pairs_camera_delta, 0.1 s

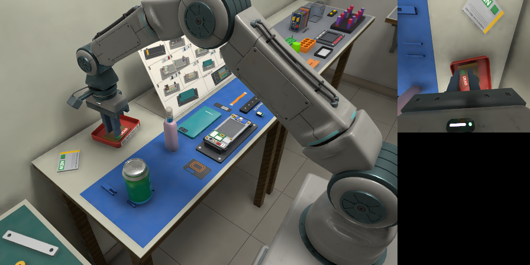R -243 -7 878, 0 76 65, -85 -34 40, 20. Base. Camera 1359, 0 -75 -67

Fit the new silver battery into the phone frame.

position x=-19 y=+2 z=-12 rotation rx=+0.0 ry=+14.7 rz=+12.1 | base forward=+0 left=+0 turn_left=+0.0
